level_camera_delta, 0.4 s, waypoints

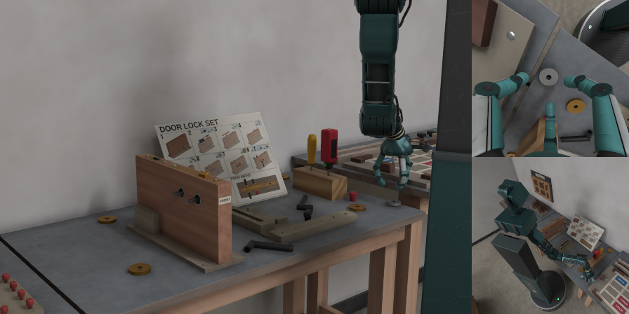R 499 515 1811, 0 100 0, -79 0 -62, 63, tips 0 -49 153, 30 17 152, -30 18 153. Base. Camera 592, 0 23 97, 100 0 0

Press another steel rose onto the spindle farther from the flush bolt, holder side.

R500497501499500501492t500513500i501500500m500501500 B500500500
